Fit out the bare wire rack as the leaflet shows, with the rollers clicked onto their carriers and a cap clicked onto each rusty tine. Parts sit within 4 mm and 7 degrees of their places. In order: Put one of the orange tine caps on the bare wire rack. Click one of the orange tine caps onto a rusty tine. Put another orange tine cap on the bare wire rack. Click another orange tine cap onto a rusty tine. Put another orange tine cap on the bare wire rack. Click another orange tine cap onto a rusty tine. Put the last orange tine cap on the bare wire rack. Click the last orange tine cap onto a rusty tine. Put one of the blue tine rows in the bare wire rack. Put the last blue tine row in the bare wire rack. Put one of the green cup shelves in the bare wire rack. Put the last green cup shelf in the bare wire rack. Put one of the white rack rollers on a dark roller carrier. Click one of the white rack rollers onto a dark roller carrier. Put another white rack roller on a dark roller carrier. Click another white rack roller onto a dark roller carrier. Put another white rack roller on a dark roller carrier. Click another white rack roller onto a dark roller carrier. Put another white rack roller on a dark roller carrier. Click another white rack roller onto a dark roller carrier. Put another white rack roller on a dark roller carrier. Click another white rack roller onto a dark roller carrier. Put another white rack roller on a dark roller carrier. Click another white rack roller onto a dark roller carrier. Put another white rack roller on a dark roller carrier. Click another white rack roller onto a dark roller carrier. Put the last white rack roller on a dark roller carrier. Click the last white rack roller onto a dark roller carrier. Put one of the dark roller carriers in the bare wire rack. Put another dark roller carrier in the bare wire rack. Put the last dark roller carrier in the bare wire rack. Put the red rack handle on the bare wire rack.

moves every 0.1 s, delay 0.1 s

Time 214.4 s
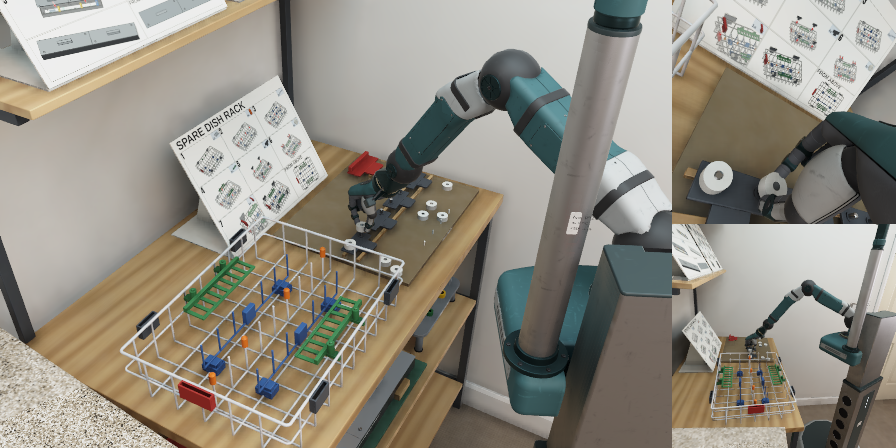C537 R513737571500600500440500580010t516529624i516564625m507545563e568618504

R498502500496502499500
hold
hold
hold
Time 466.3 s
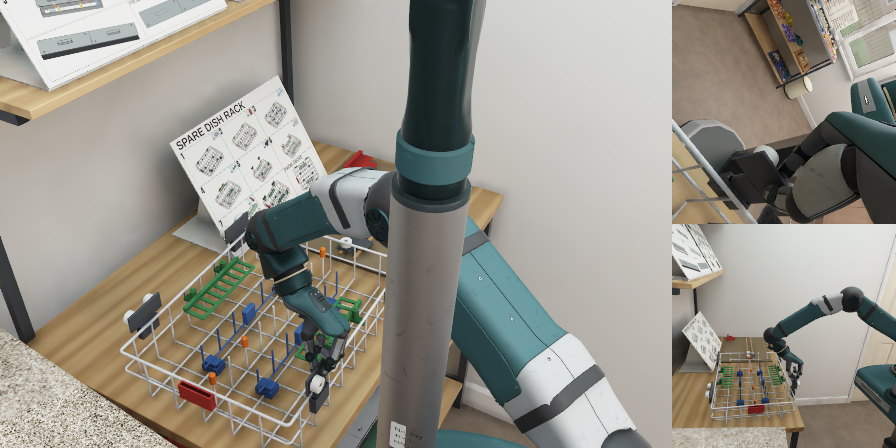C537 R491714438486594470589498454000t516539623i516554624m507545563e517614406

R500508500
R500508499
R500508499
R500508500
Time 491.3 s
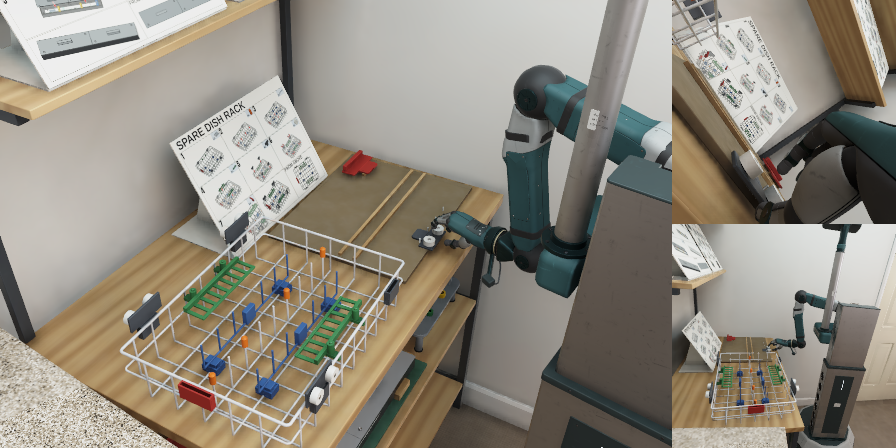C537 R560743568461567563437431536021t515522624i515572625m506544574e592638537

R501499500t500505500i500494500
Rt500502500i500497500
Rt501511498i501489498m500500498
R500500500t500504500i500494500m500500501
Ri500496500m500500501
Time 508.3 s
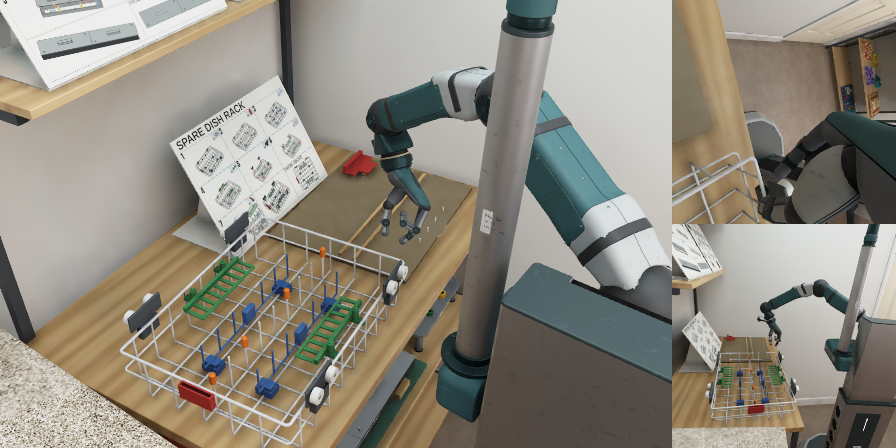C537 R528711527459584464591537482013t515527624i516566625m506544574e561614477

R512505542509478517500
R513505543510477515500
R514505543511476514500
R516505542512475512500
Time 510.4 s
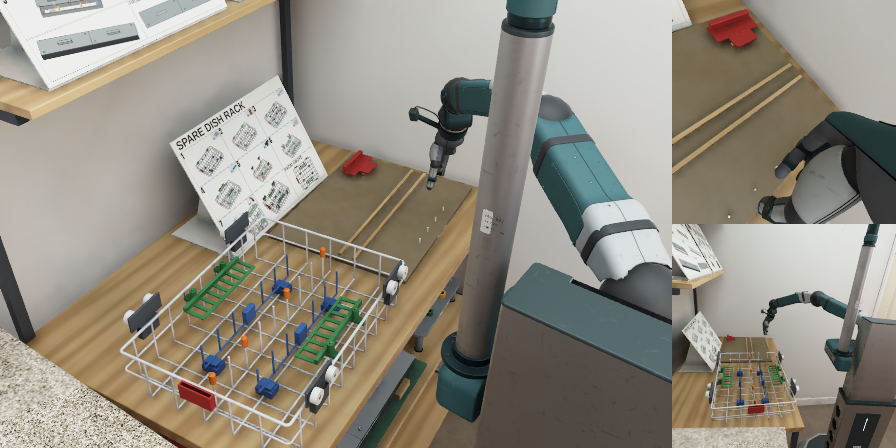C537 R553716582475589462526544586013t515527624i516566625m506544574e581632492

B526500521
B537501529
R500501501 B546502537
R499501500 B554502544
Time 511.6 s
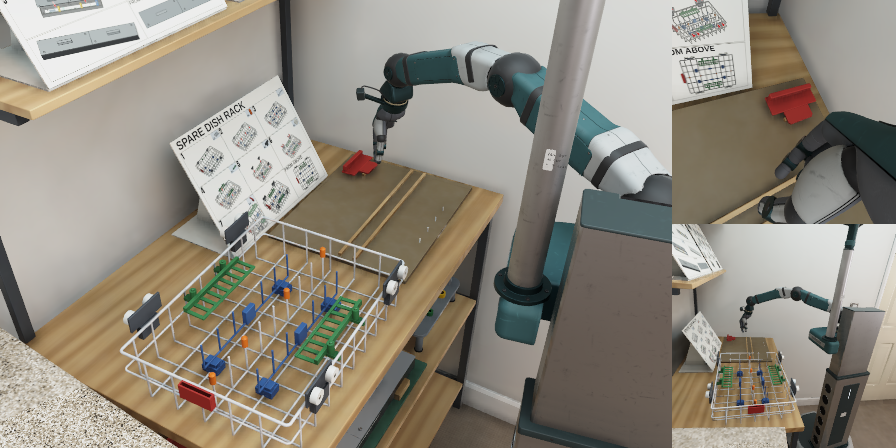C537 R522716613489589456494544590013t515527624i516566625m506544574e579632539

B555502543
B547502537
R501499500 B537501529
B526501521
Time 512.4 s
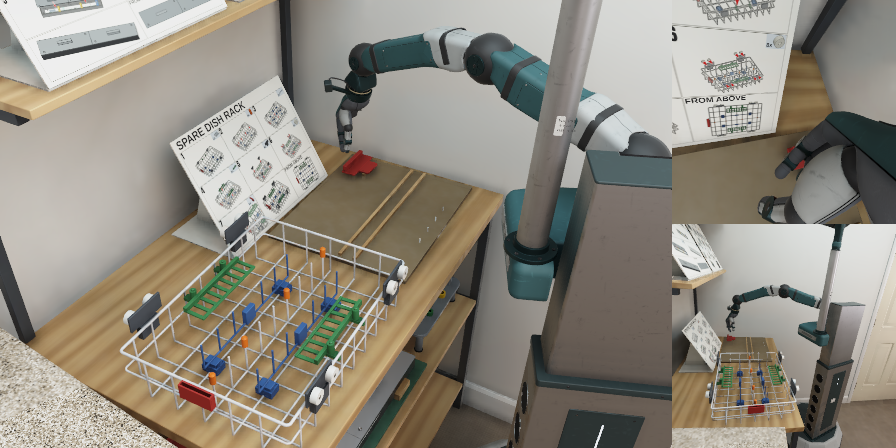C537 R504716625497589454479544587013t515527624i516566625m506544574e572632561

R500500500
hold
hold
hold
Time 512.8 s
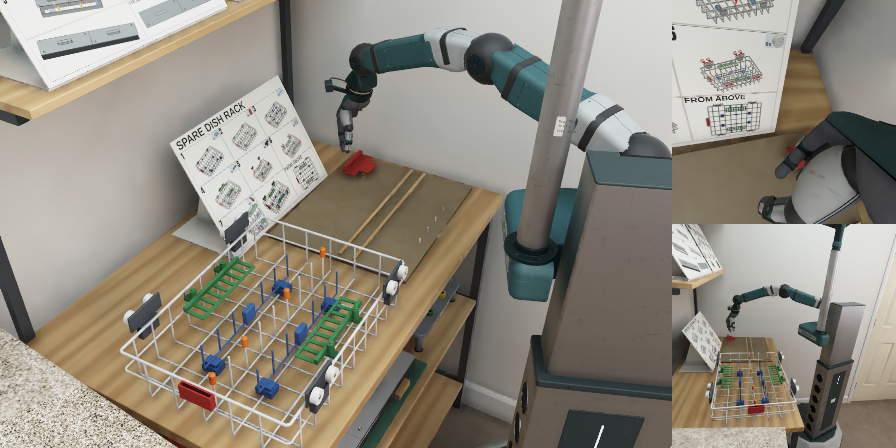C537 R504716625497589455479544587013t515527624i516566625m506544574e572632561

R501504508504492501500 B500500500
R501509517509484502500
R502513523513479502500
R502514524515477502500
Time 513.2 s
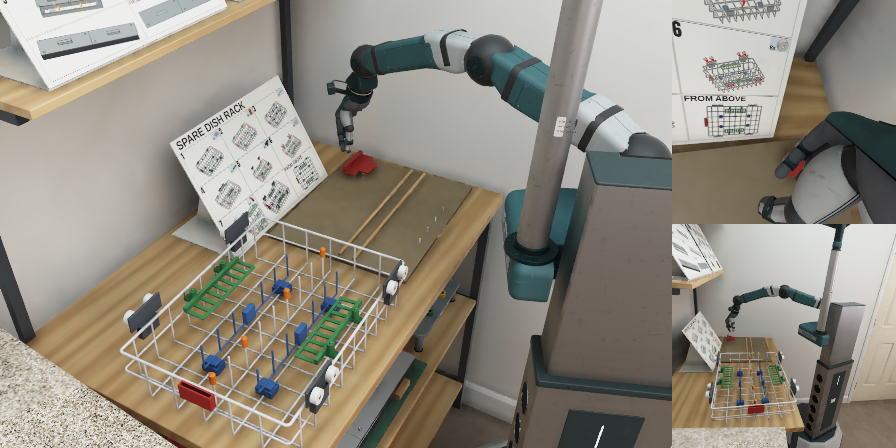C537 R504718628501592460469539587013t515527624i516566625m506544574e573633562

R503514525516476501500
R504515526517477500500
R505515526518477499500
R505515525519478498500
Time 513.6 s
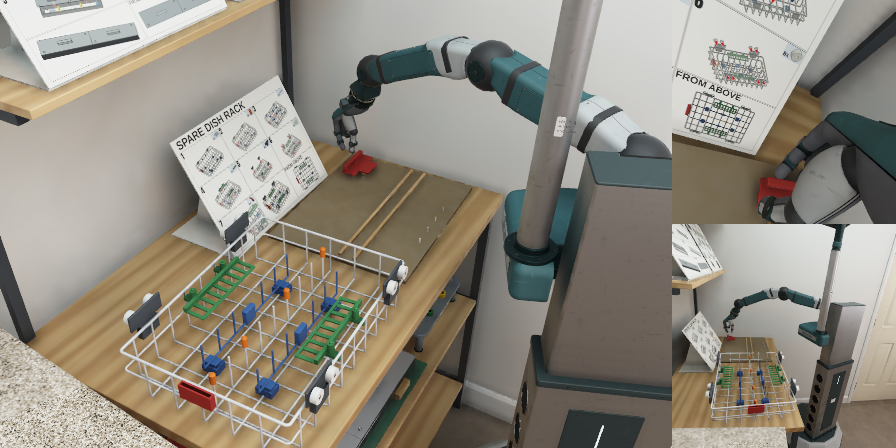C537 R505723638509597479444522580013t515527624i516566625m506544574e574637564

R506515525519479497500
R506514524519480496500
R506513520517483496500
R504510516514487497500
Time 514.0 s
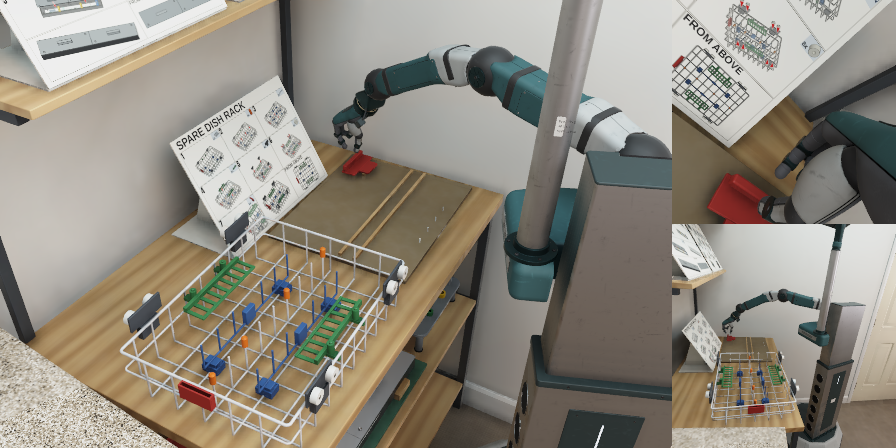C537 R508730649514599509422506563013t515527624i516566625m506544574e575641566

R503506509508493498500
hold
R501500501
hold
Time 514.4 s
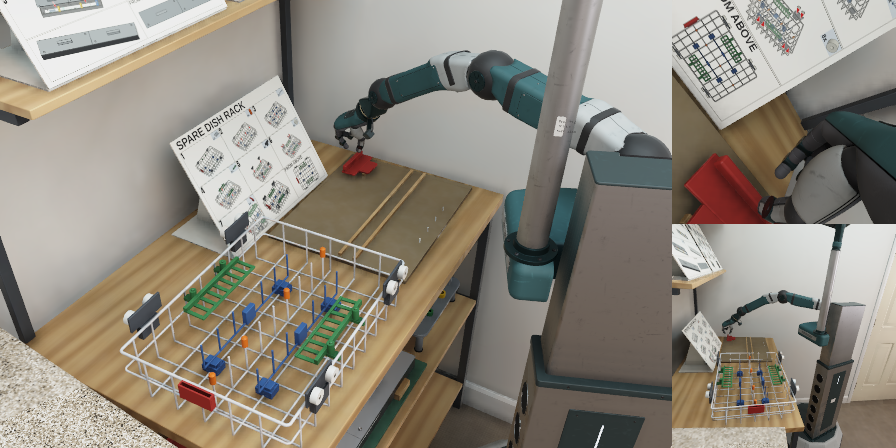C537 R509733655516595527414500550013t515527624i516566625m506544574e576643567

hold
R501509499501499500500
R502518498502498499500
R502523498
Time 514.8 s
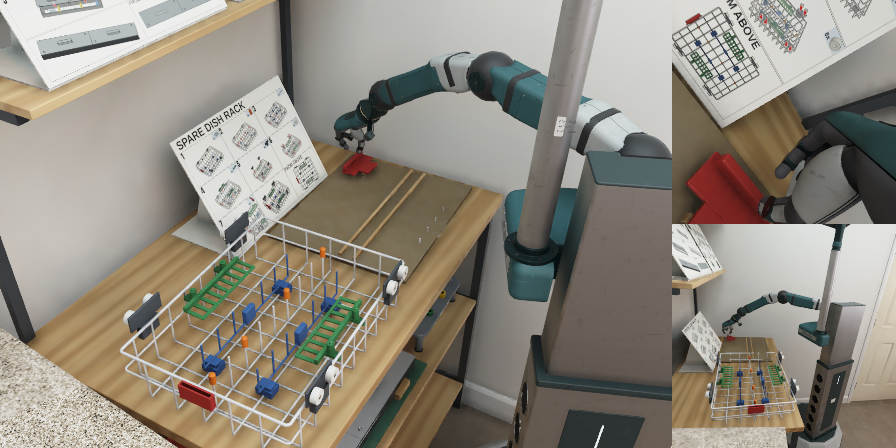C537 R509735655516595528413500550013t515527624i516566625m506544574e576644567

R501519499
R501512499
R500504500
hold
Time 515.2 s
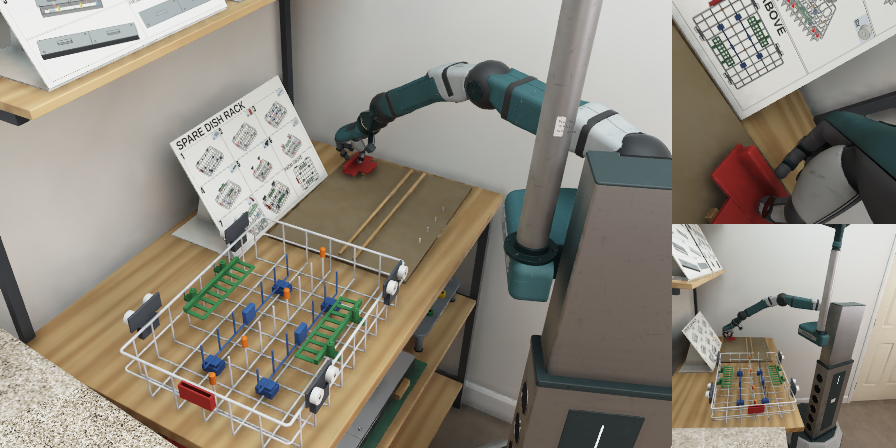C537 R510742655516595528413500549013t515527624i516566625m506544574e575648568

R500500500
Rt500504500i500495500
hold
Rt500504500i500495500
Rt500503500i500495500
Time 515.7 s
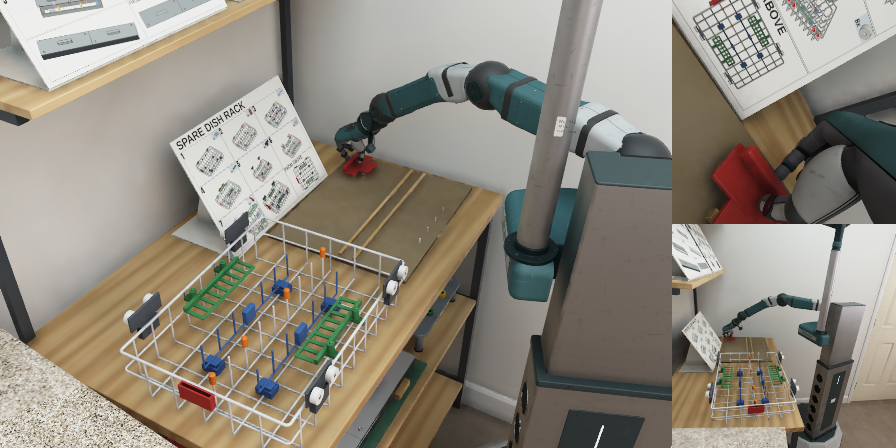C537 R510742655516595528413500549008t515530624i516562626m506544574e575649568

Rt500503500i501495500
Rt500503500i501494500
Rt500503500i501494500
Rt500501500i500497499
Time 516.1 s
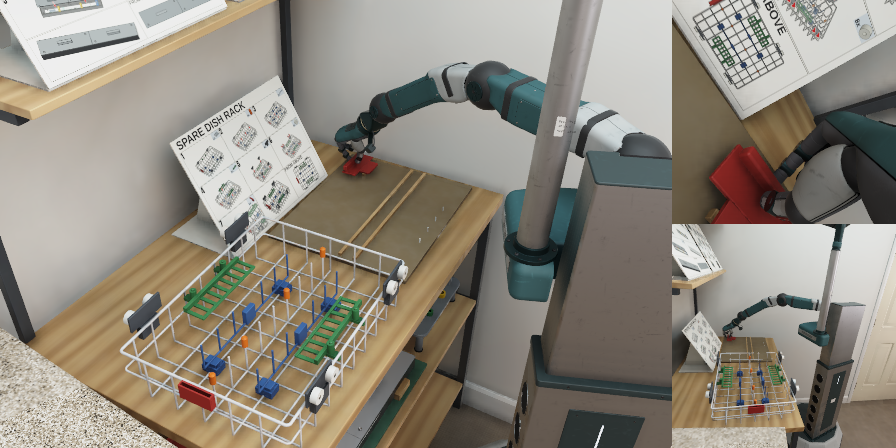C537 R510742655516595528413500549003t515533624i516558626m506544574e575649568

Rt500505498i500494497m500499499
Rt500510497i501491496m501500497
Rt501511497
Ri502490497m500500497
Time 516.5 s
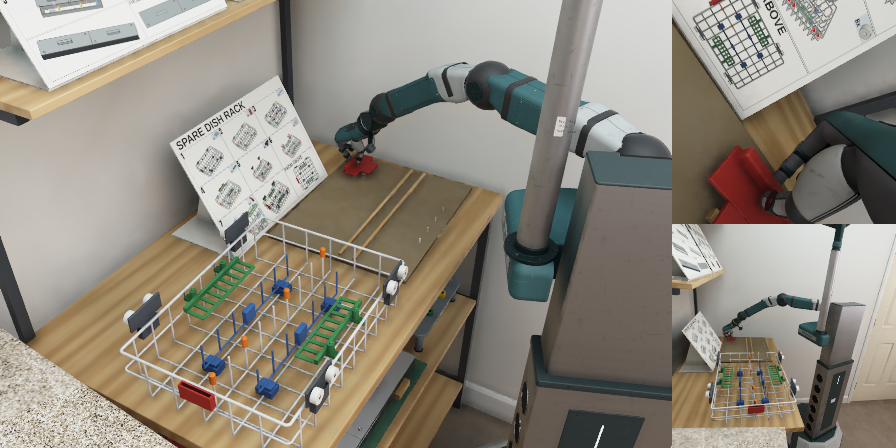C537 R510742655516595528413500549001t515533624i516556625m506544572e575649568

Rm500500497
Rm500500497
Rm500500497
R500498500
R501486499498502500500i501490496m500500497
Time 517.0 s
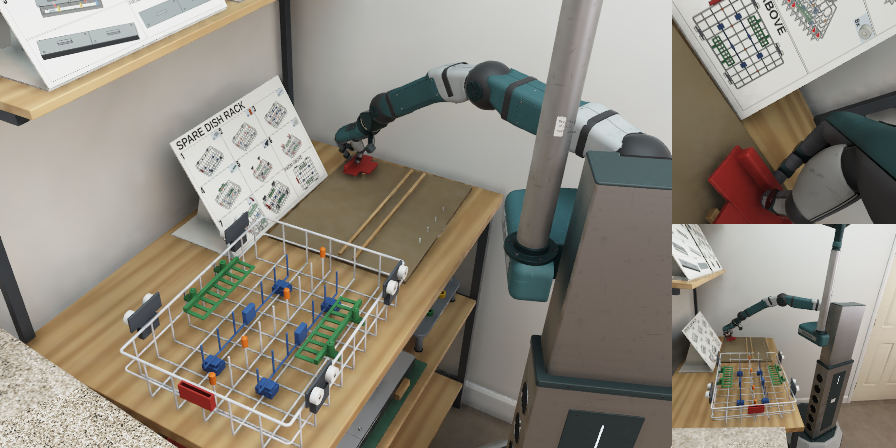C537 R510742655516595528413500549001t515534624i517556626m506544568e575649568

R504475497496505501500
R509478493490511503500
R513490489483518503500m500500497
R515498488480522503500
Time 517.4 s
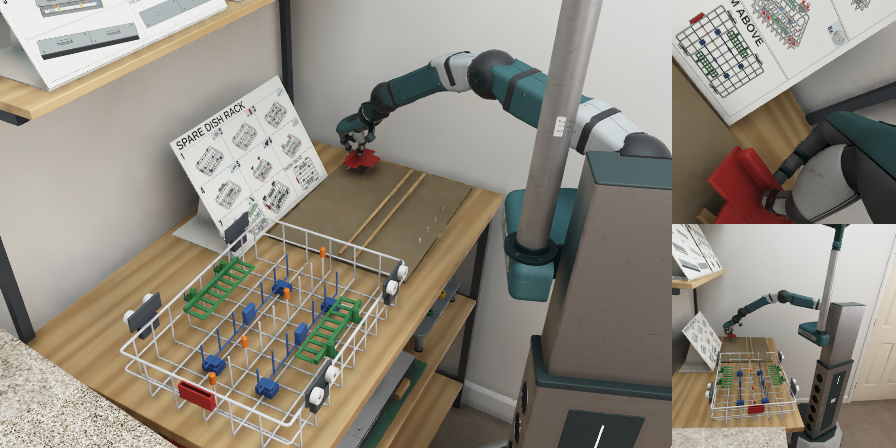C537 R511735653516596521417502555001t515533624i516555625m506544565e576642567

R515500488481523503500
R516500486481524502500
R517501486481525501500
R517501487482525500500
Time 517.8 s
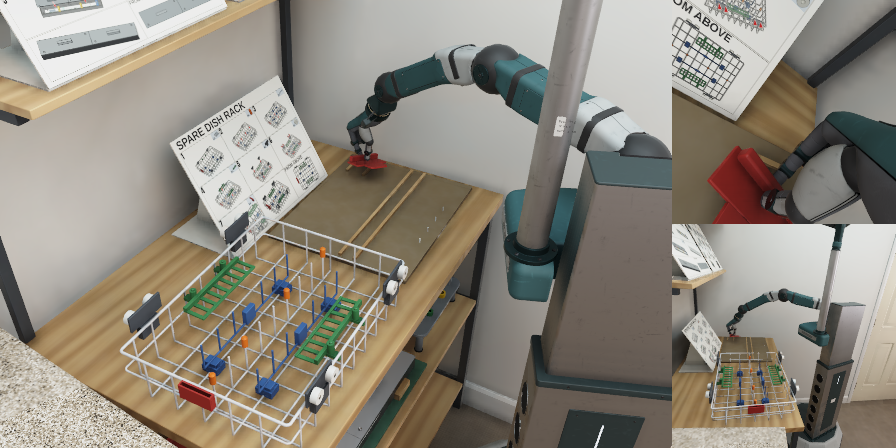C537 R517735647513599489438517577001t515533624i516555625m506544563e578640568

R517502486483525499500
R516501486484526499500
R516501485485526498500
R517501485485526496500
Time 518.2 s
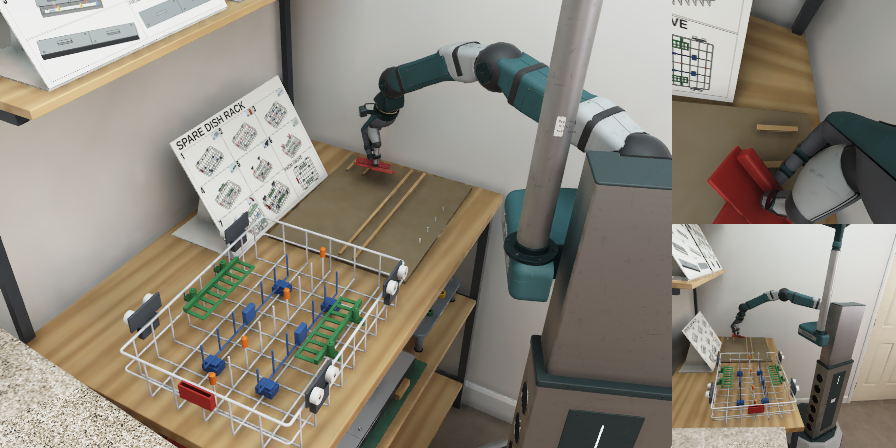C537 R524736640504593462469537587001t515533624i516555625m506544563e580640569

R517502485485526495500
R517502485486527495500
R517502484487527494500
R517501484488527493500
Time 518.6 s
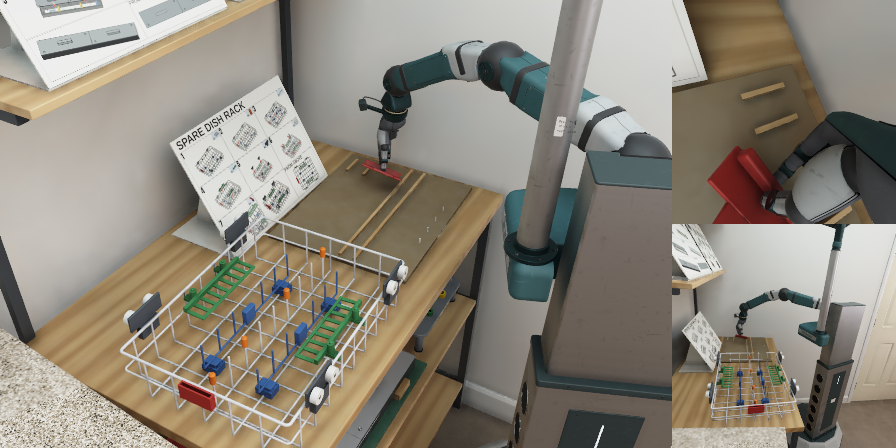C537 R530736633491583445505555583001t515533624i516555625m506544563e581639570

R517501484489527492500
R516501483489527490500
R516501482489526489500
R516501482490526488500
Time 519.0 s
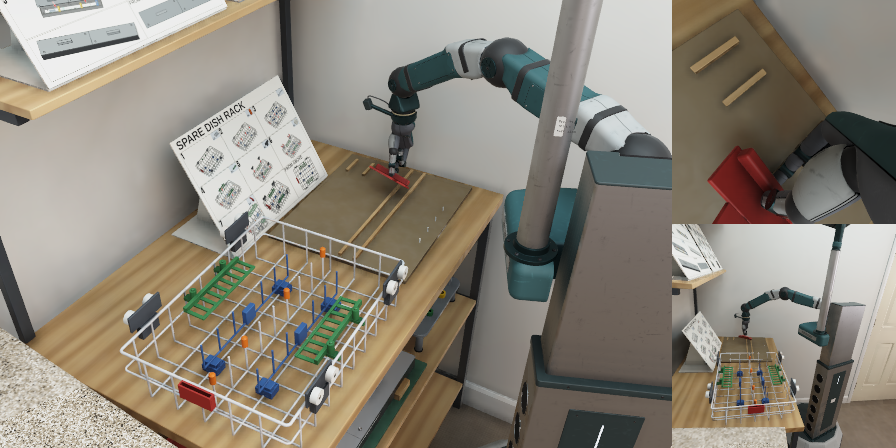C537 R536736626477576439541565564001t515533624i516555625m506544563e582638570

R516501482491526487500
R516501481492525486500
R515501481492525485500
R515500481493524483500
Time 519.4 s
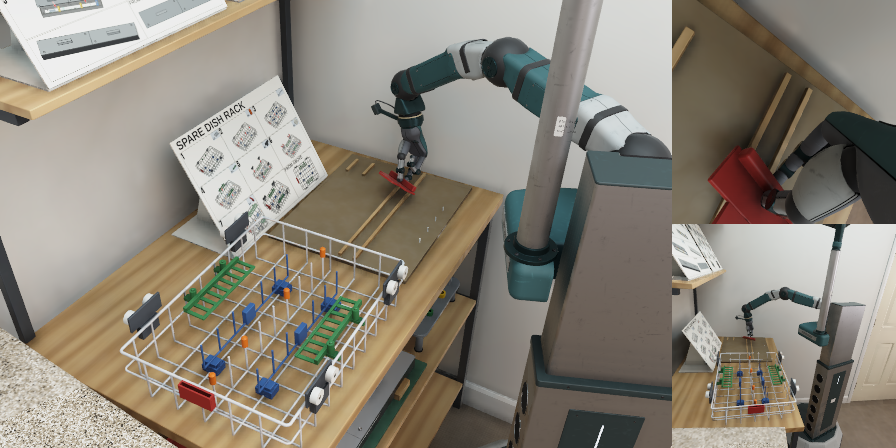C537 R543737619468573440571561535001t515533624i516555625m506544563e583638571

R515501481493524482500
R515501480494523481500
R514501480495522480500
R513500480495521479500
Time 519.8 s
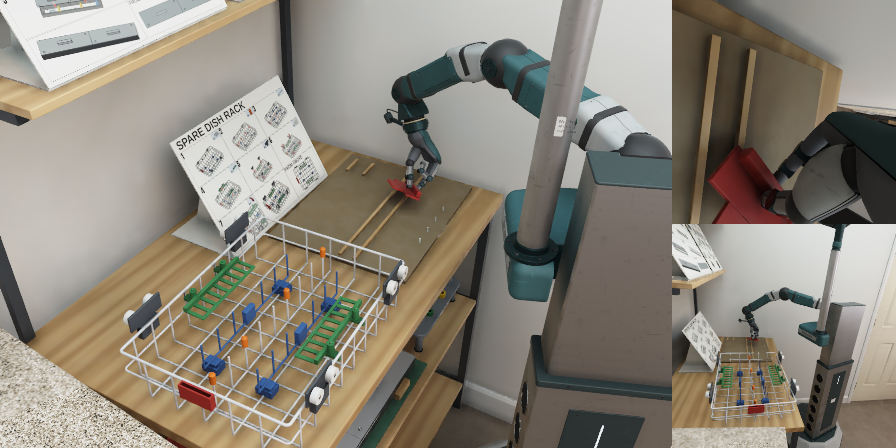C537 R549737611466576445591542501001t515533624i516555625m506544563e583639571

R513500481496520478500
R512500482497518479500
R511501484498515481500
R507508488498510487500
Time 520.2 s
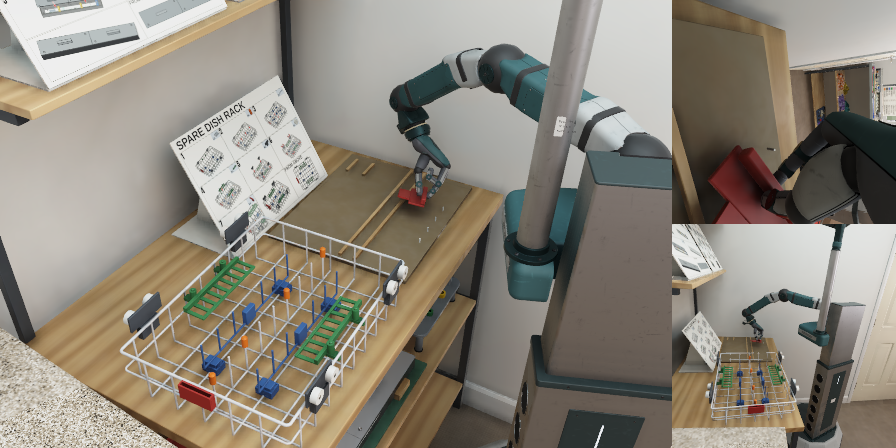C537 R554737604473582449595517475001t515533624i516555625m506544563e582642571

R503515493499505493500
R501517497499502497500
R500514499
R500508500
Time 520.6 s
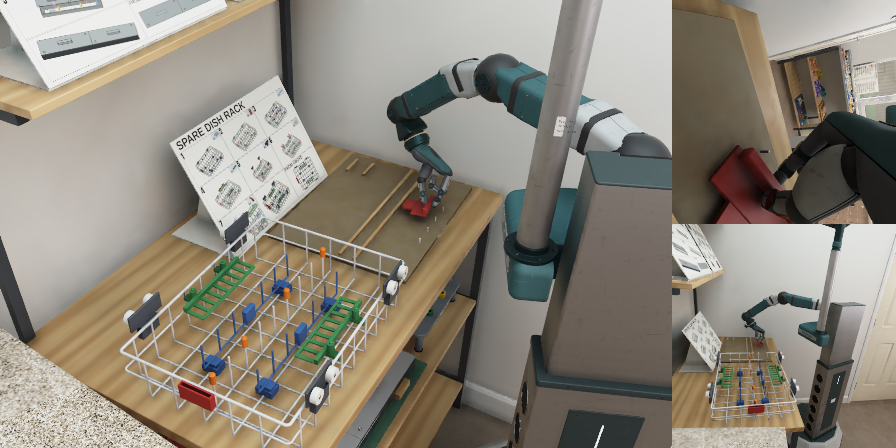C537 R557742600481585451593500463001t515533624i516555625m506544563e580647571

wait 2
R500501500t501508498i501494498m500501500
Rt500503499i500498499m500501500
Rt500499500i500501500m500499500
Rt500496500i499503500m500499500
R501500500500500500500t500495500i499505500
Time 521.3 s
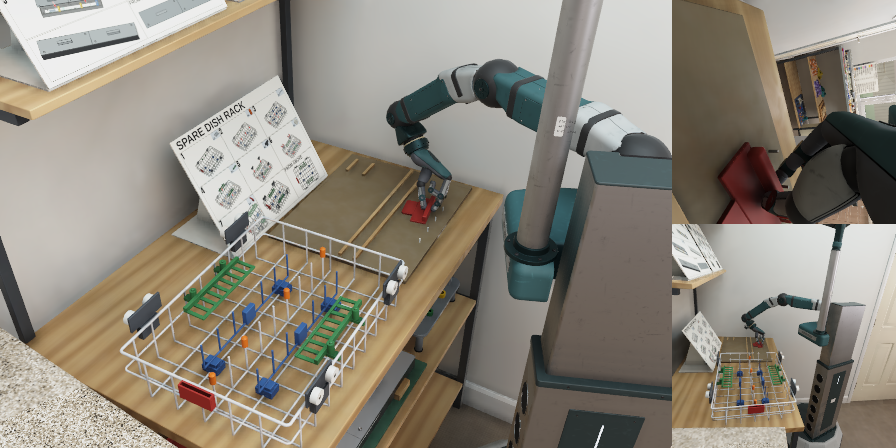C537 R557744600481585451593500463003t514532624i516557625m507544563e580649571

Rt501492500i499510500m500501504
R500500500t501492500i499508500m500499504
Rt501495500m500499508
Ri500501500
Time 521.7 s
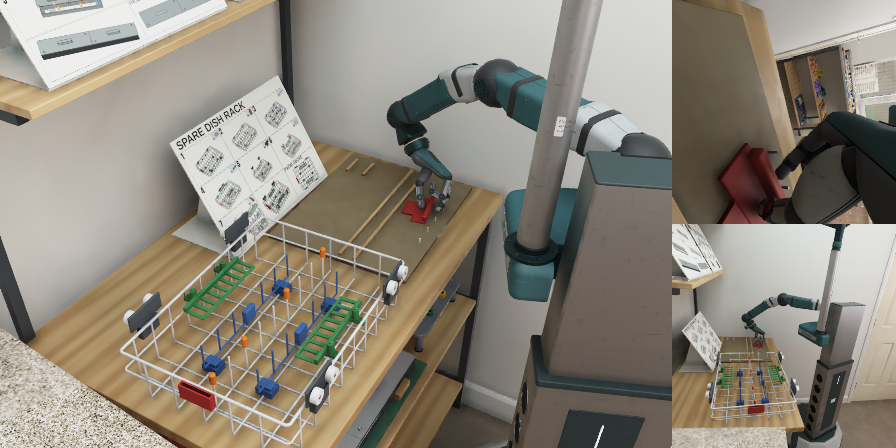C537 R557744600481585451593500463015t515525624i515566625m507544567e580649571

Rm500500505
Rt501499501
Rm500500502
Rm499501502
R500498500t501500500i500499500
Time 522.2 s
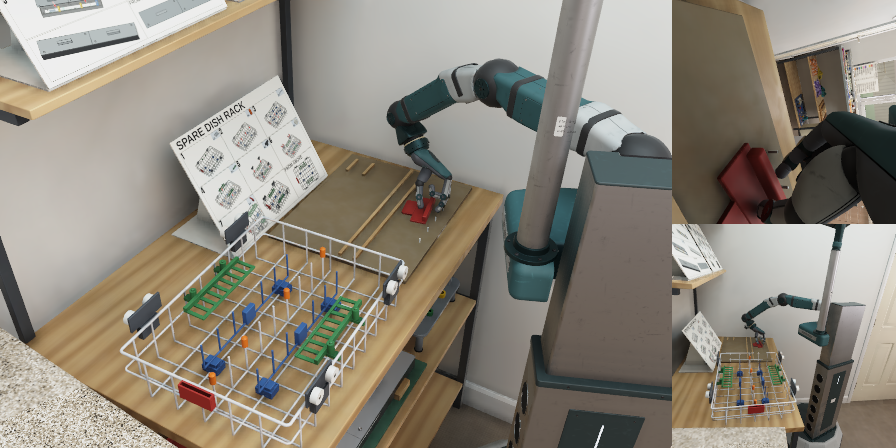C537 R557744600481585451593500463015t515524624i515567625m507543573e580649571

R500487500500499501500t501505499i501495499m500501500
R499475502500498503500t501509498i501491498m500500497
R496477508501493511500t500511497i501490497
R494487514502487518500t500499500i500502500m500500501
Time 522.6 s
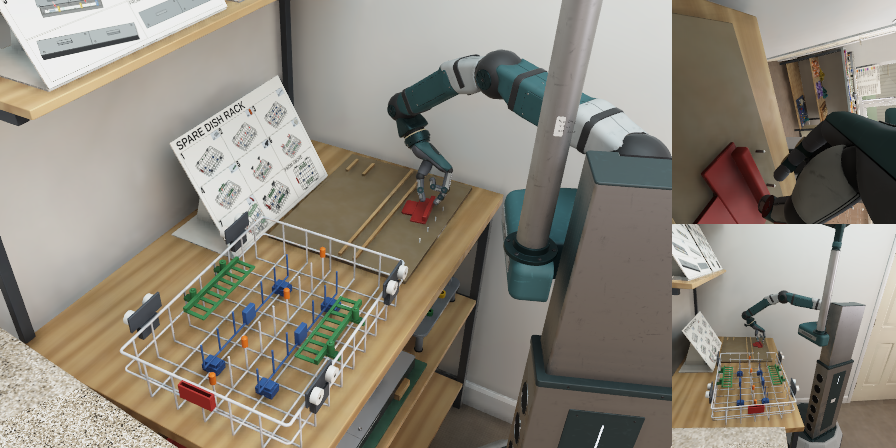C537 R556738601479584451594503466007t516530623i516560624m506544572e581644571

R493495517503482522500t499496502i499507502
R492498519504481522500
R492500519505480521500m500500501
R492501519505479520500
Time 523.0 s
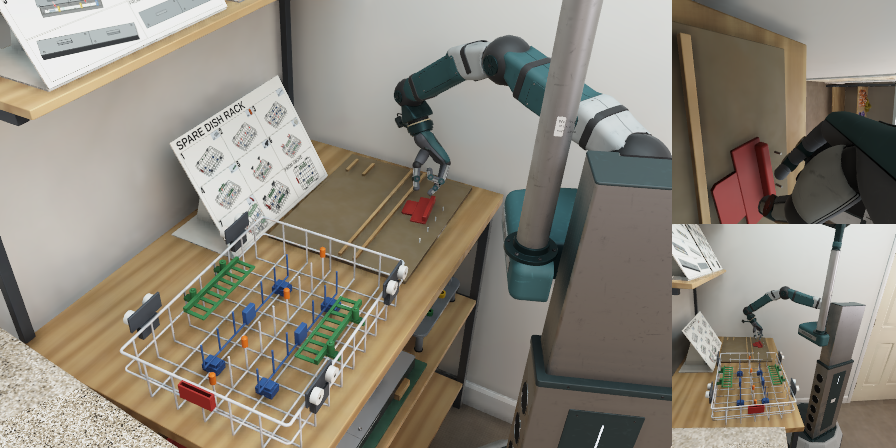C537 R553736608467578447594533490011t515528625i515565625m506544574e583637571

R491500519506478519500
R491500518507477518500
R491500518509477517500
R491500518509476516500
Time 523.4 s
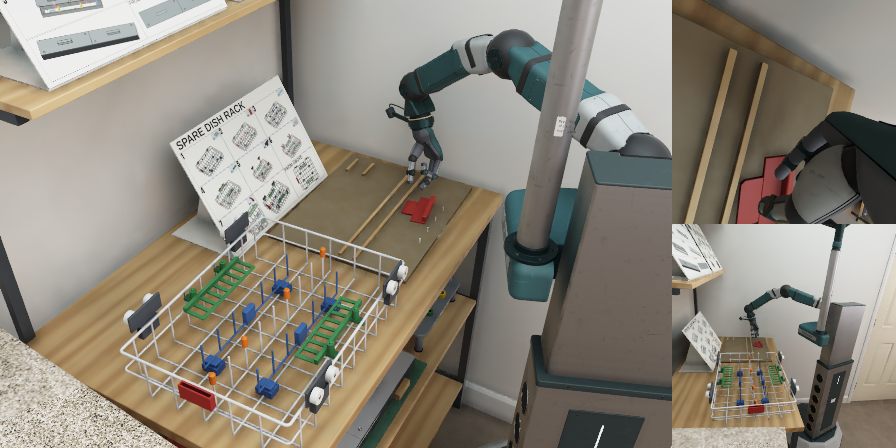C537 R549736615464573442580556522012t515528625i515565626m506544574e585634571

R491499518509476514500
R491500518510475513500
R491499518511475512500
R491499518512475511500
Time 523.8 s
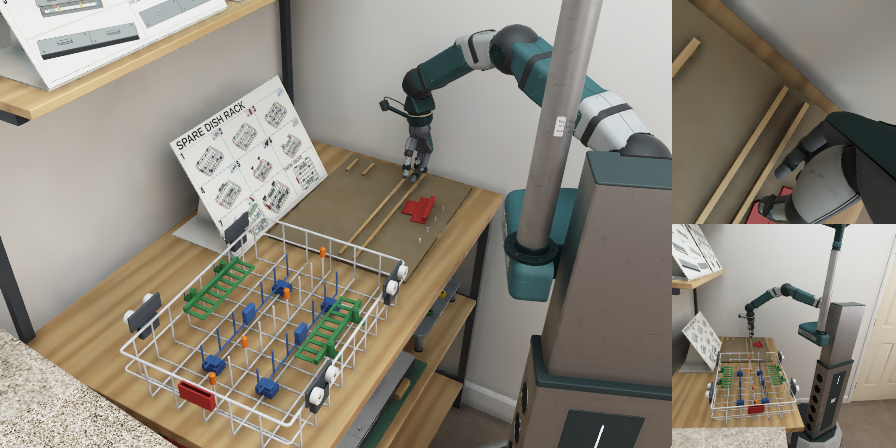C537 R546736623471574440553565554012t515528625i515565626m506544574e586631571

R490499518512475509500
R490499517512474508500
R490499517513474507500
R491499516514475506500
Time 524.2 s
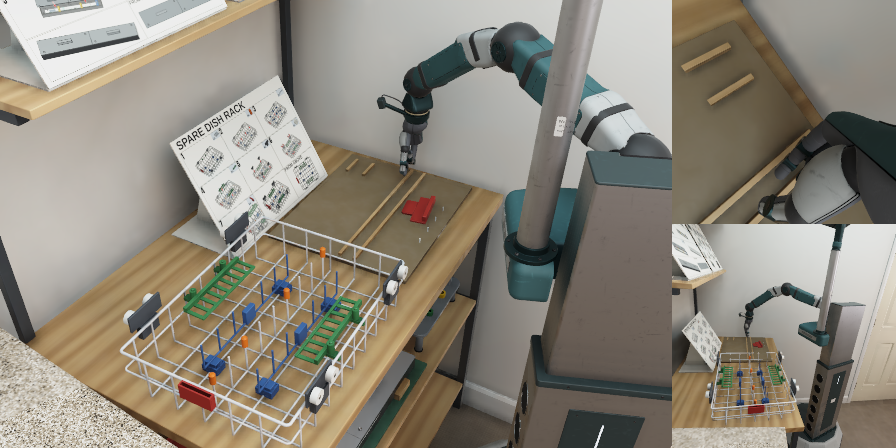C537 R542736630483581444520558579012t515528625i515565626m506544574e587630570

R491499516515475505500
R491499516515475504500
R491499516516475502500
R491498515516475501500
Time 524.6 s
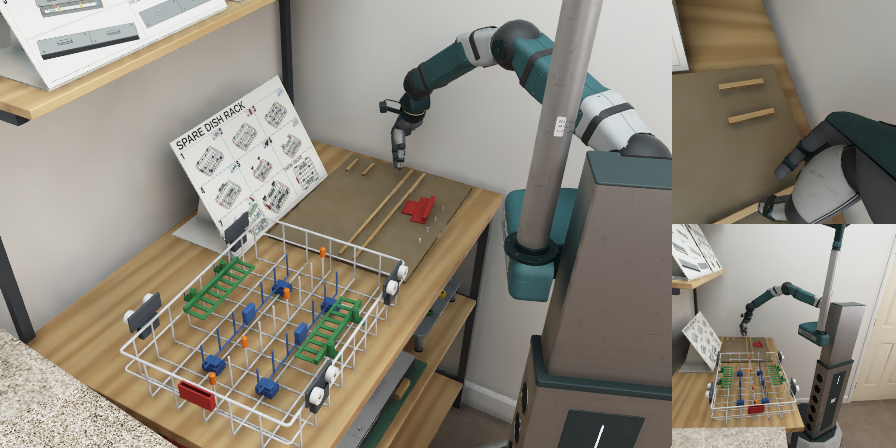C537 R539736637494590456490543590012t515528625i515565626m506544574e586629570

R491498515517475500500
R492499514517476499500
R492500515518477499500
R492500515519477498500
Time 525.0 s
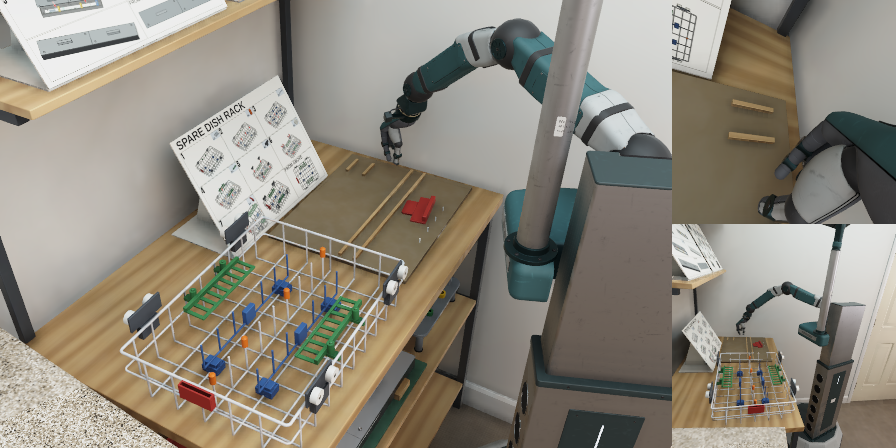C537 R536736645507598481454520587012t515528625i515565626m506544574e586628569

R492500514519478497500
R492500513518479496500
R493500511516483496500
R495501509513487497500
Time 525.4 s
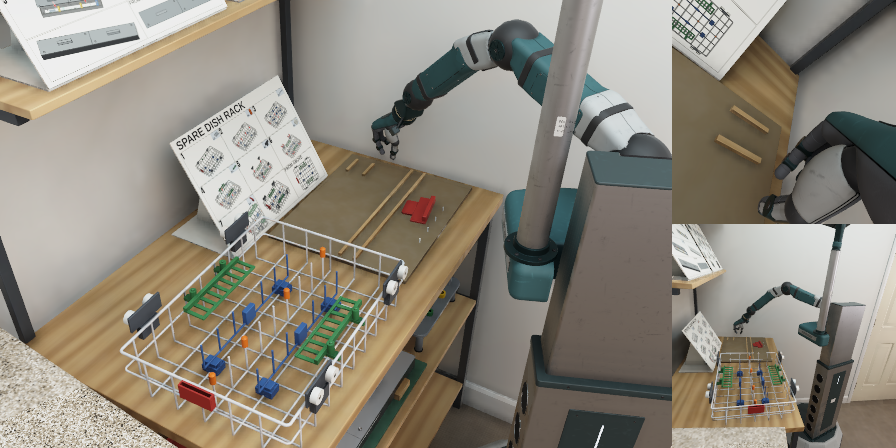C537 R533736652513599510430502571012t515528625i515565626m506544574e585628569

R498500505508492498500
hold
hold
R500500500
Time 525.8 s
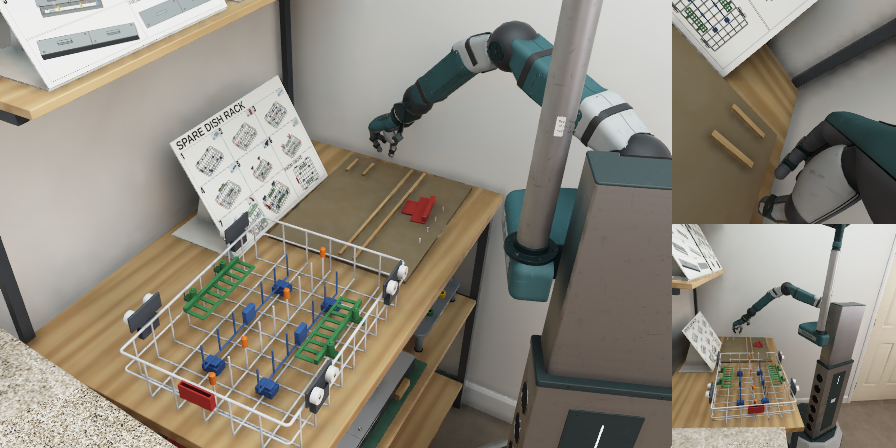C537 R532736654515597521424498564012t515528625i515565626m506544574e585629569

hold
B494500496
B483500490
B470500483
B459501477
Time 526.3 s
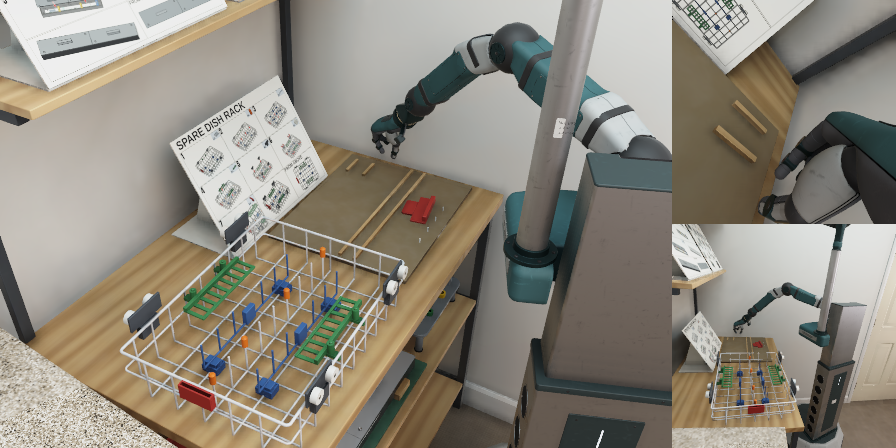C537 R534736652515597520425498566012t515528625i515565626m506544574e585629567

R501499499 B450501471
B442502466
B435502463
B431502461
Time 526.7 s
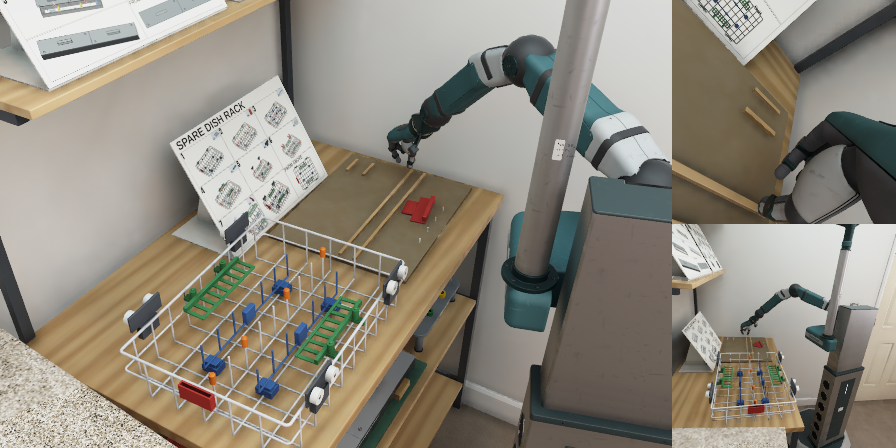C537 R545736638517597519431498572012t515528625i515565626m506544574e588629550

R500499499 B430502461
B432503460
R501500501500500500500 B436502462
B441502467
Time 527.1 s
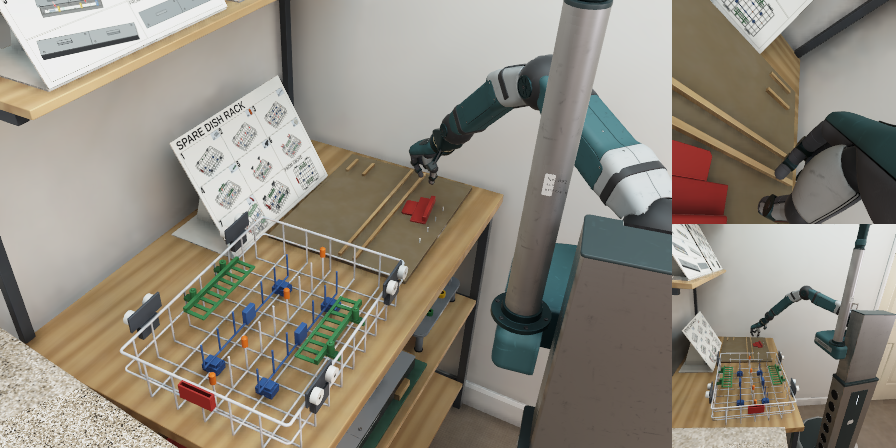C537 R558735618519597517440497580012t515528625i515565626m506544574e590629526

B449501473
B459501477
R500501501 B471501484
R500501501 B484501490
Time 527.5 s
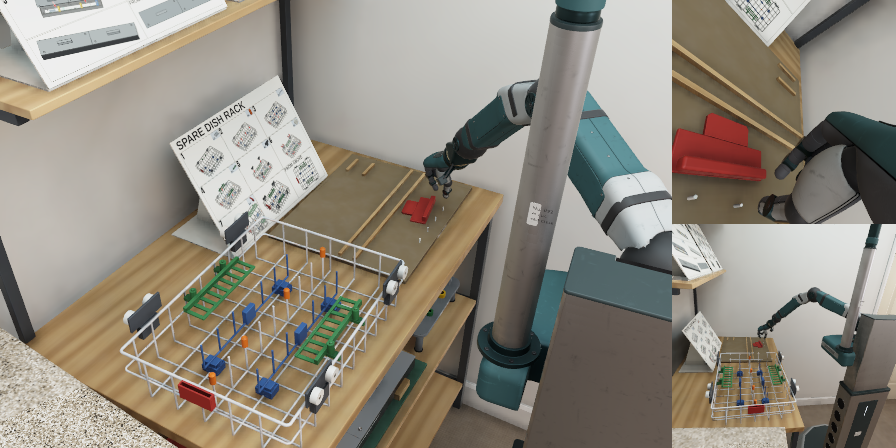C537 R564735603520597516446497584012t515528625i515565626m506544574e590629508

hold
hold
hold
hold
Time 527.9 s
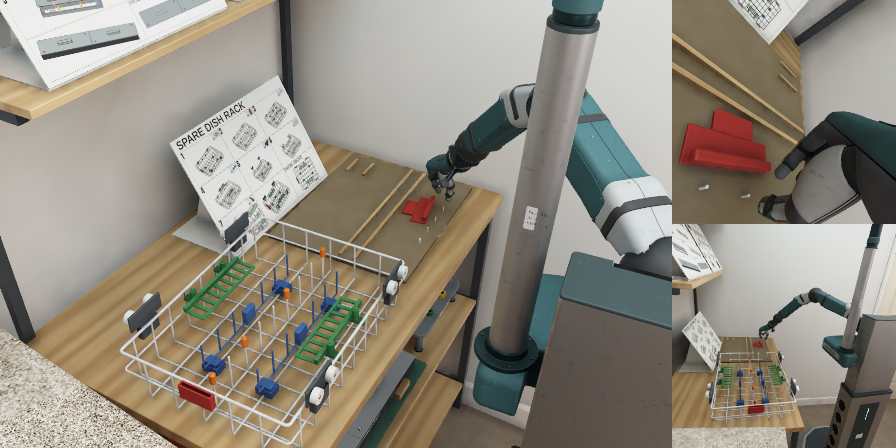C537 R564736602520597516446498584012t515528625i515565626m506544574e589629505

hold
hold
hold
R497500498505494497500 B500500500
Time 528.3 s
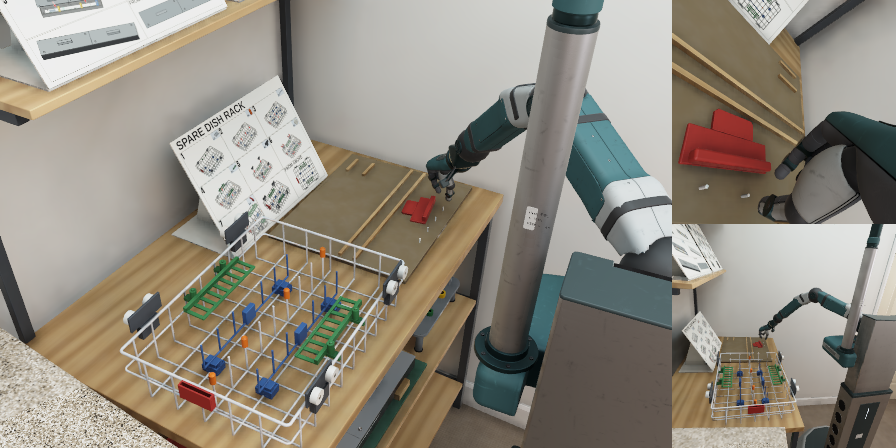C537 R564736602520597516446498584012t515528625i515565626m506544574e589629505

R494500496510488493500
R492501494514484490500
R492502494516483488500
R492503494518482487500
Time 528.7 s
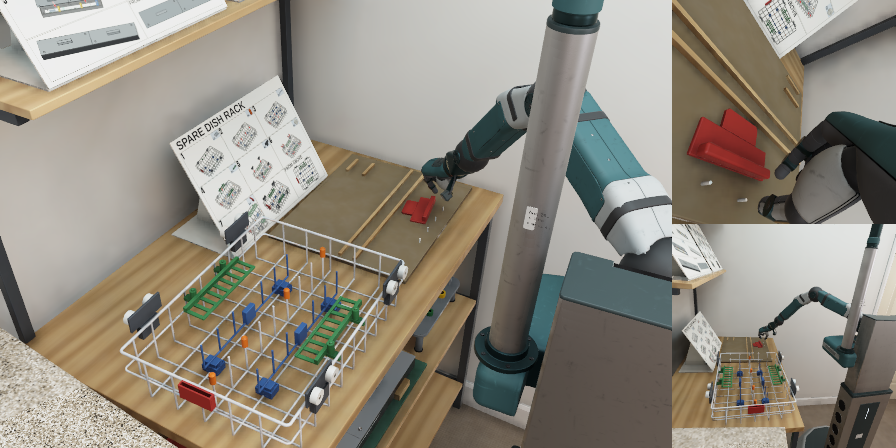C537 R562735601526591533433492573012t515528625i515565626m506544574e588627504

R491503494518483486500
R492503494518484485500
R492503494518485485500
R492503495519486485500
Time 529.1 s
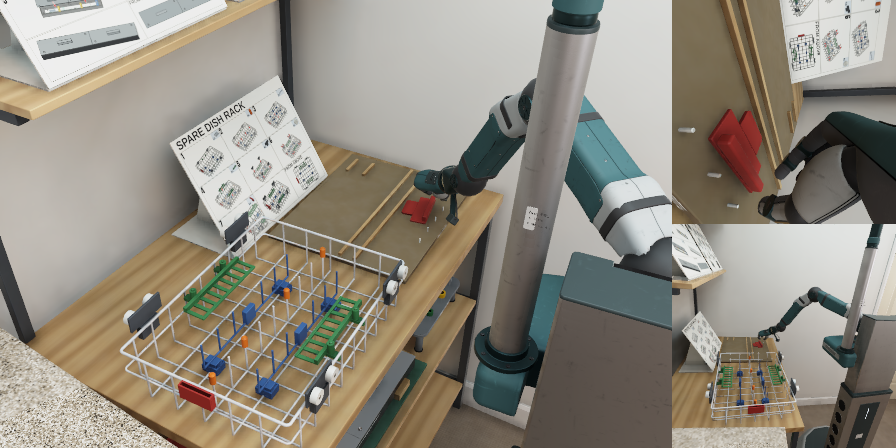C537 R559736600531572562415492553012t515528625i515565626m506544574e585628503

R492503495518488486500
R494503496516490488500
R495503496513493490500
R497502498508496494500
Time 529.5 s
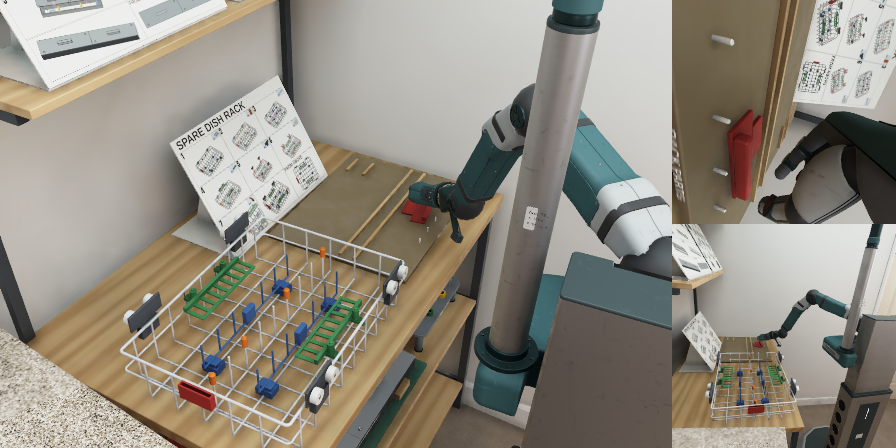C537 R556736599532549581407498537012t515528625i515565626m506544574e583632503

hold
hold
R500499500500500500500
R500501500
R501508500
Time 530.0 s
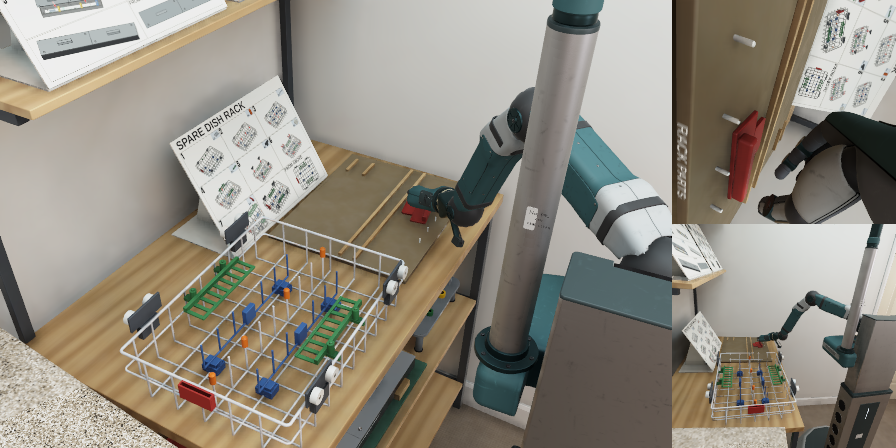C537 R555736598531544584406500535012t515528625i515565626m506544574e582634504

R502517499500500499500
R502521499
R501519500
R500512500
